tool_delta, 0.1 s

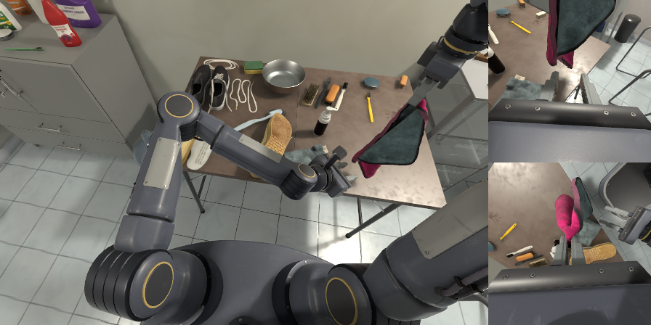R 401 380 407, 0 100 0, -69 0 -73, 6. L 302 588 327, 80 47 38, 43 0 -90, 36. Camera 1493, 0 85 52, 100 0 0

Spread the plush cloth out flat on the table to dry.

R500500500500500530499
